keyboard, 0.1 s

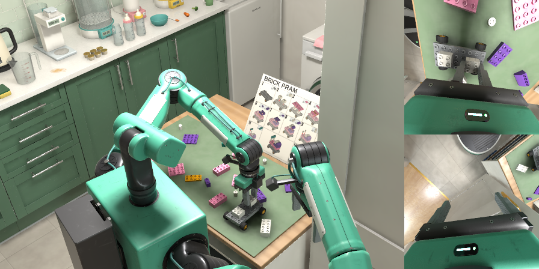R 191 962 932, 0 100 0, -28 0 96, 110. L 71 1244 1329, 0 100 -1, 70 0 71, 30. Base. Camera 1314, -5 58 81, 100 8 0

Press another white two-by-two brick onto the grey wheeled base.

L> f1 x10
